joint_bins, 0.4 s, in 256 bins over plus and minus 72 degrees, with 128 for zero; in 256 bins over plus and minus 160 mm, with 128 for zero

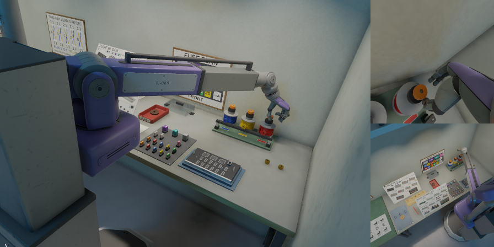R joints 30 84 261 -20 -52 35, 765 -449 132, 0 0 -100, 55 -84 0, 39, tips 14 19 122, 24 73 123, 6 74 123, -9 31 78, -18 32 70. Torso joints 689. Base. Camera -396 -541 656, 77 40 -49, 50 -86 10

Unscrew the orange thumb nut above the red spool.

125 128 122 126 127 132 99 128 129 128 128 128 128 128 128 128 128 128 128 128 128 128 128 128 128 128
